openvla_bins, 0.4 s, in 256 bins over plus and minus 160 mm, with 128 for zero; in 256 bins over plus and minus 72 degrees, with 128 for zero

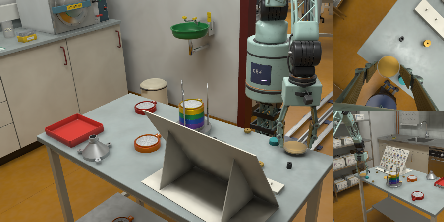R 483 112 1328, 6 90 44, -98 -1 17, 87. Base. Camera 756, -6 -90 -44

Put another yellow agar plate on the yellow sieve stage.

93 73 120 128 131 130 117 128 128 128
